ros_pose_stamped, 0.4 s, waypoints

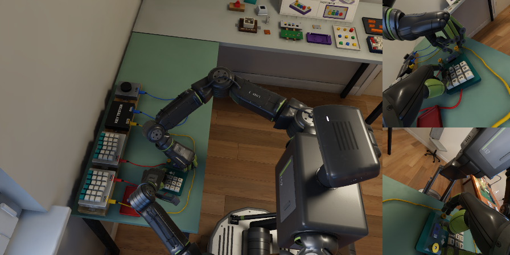R 419 -148 52, -7 3 -100, -97 22 7, 21, tips 15 29 125, 24 65 125, 6 65 126, -10 41 66, -21 39 59. L 509 -64 12, -1 -10 -99, 6 99 -10, 0, tips 33 -78 94, 29 -110 121, 6 -40 64, -10 -38 59, -22 -38 55. Base. Camera 379 390 1140, 3 -55 -84, -99 -12 4
right_pose: {position: {x: 0.4188, y: -0.1482, z: 0.0524}, orientation: {x: 0.625, y: -0.780, z: -0.034, w: 0.016}}
right_gripper: {position: 0.0205}
right_thumb: {thumb_x: 0.0148, thumb_y: 0.0291, thumb_z: 0.1247}
right_index: {index_x: 0.0239, index_y: 0.0647, index_z: 0.1251}
right_middle: {middle_x: 0.0064, middle_y: 0.0645, middle_z: 0.1257}
right_ring: {ring_x: -0.0098, ring_y: 0.0406, ring_z: 0.0659}
right_little: {little_x: -0.0213, little_y: 0.0390, little_z: 0.0592}
left_pose: {position: {x: 0.5091, y: -0.0638, z: 0.0123}, orientation: {x: -0.031, y: -0.998, z: 0.052, w: 0.002}}
left_gripper: {position: 0.0000}
left_thumb: {thumb_x: 0.0331, thumb_y: -0.0780, thumb_z: 0.0944}
left_index: {index_x: 0.0292, index_y: -0.1099, index_z: 0.1212}
left_middle: {middle_x: 0.0057, middle_y: -0.0401, middle_z: 0.0644}
left_ring: {ring_x: -0.0101, ring_y: -0.0377, ring_z: 0.0586}
left_little: {little_x: -0.0222, little_y: -0.0378, little_z: 0.0545}
base: {forward: 0.0000, left: 0.0000, turn_left: 0.000}

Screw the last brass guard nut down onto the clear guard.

right_pose: {position: {x: 0.4192, y: -0.1476, z: 0.0491}, orientation: {x: 0.782, y: -0.622, z: -0.024, w: 0.021}}
right_gripper: {position: 0.0084}
right_thumb: {thumb_x: 0.0148, thumb_y: 0.0360, thumb_z: 0.1243}
right_index: {index_x: 0.0240, index_y: 0.0592, index_z: 0.1254}
right_middle: {middle_x: 0.0064, middle_y: 0.0585, middle_z: 0.1258}
right_ring: {ring_x: -0.0099, ring_y: 0.0407, ring_z: 0.0645}
right_little: {little_x: -0.0210, little_y: 0.0391, little_z: 0.0593}
left_pose: {position: {x: 0.5063, y: -0.0613, z: -0.0036}, orientation: {x: -0.024, y: -1.000, z: 0.016, w: -0.001}}
left_thumb: {thumb_x: 0.0330, thumb_y: -0.0789, thumb_z: 0.0945}
left_index: {index_x: 0.0262, index_y: -0.0995, index_z: 0.1252}
left_ring: {ring_x: -0.0102, ring_y: -0.0376, ring_z: 0.0589}
left_little: {little_x: -0.0220, little_y: -0.0379, little_z: 0.0544}
base: {forward: 0.0000, left: 0.0002, turn_left: 0.001}
